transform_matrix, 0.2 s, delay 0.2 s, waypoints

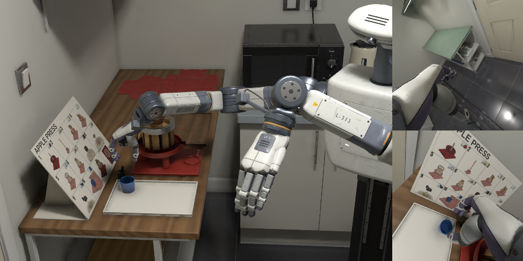R 331 -749 153, 2 2 -100, 35 -94 -1, 48, tips 15 15 125, 24 78 126, 6 78 125, -10 40 66, -21 39 59. L 621 -72 417, 0 0 -100, -100 0 0, 96, tips 15 12 123, 21 -106 124, 4 -106 125, -13 -107 122, -28 -104 102. Base. Camera 1439 403 1059, -71 -54 -46, -59 81 -4
right matrix: 0.936 0.351 0.017 0.331 0.351 -0.936 0.016 -0.749 0.021 -0.009 -1.000 0.153; gripper: 0.048; thumb: 0.015 0.015 0.125; index: 0.024 0.078 0.126; middle: 0.006 0.078 0.125; ring: -0.010 0.040 0.066; little: -0.021 0.039 0.059
left matrix: 0.000 -1.000 0.000 0.621 -1.000 0.000 -0.001 -0.072 0.001 0.000 -1.000 0.417; gripper: 0.096; thumb: 0.015 0.012 0.123; index: 0.021 -0.106 0.124; middle: 0.004 -0.106 0.125; ring: -0.013 -0.107 0.122; little: -0.028 -0.104 0.102
base: 0.000 0.000 0.000

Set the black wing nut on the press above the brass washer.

right matrix: 0.997 0.073 0.002 0.271 0.073 -0.997 0.001 -0.842 0.002 -0.001 -1.000 0.074; gripper: 0.044; thumb: 0.015 0.017 0.124; index: 0.024 0.077 0.125; middle: 0.006 0.077 0.125; little: -0.021 0.039 0.060
left matrix: 0.000 -1.000 0.000 0.620 -1.000 0.000 0.000 -0.071 0.000 0.000 -1.000 0.417
base: -0.001 0.000 0.000
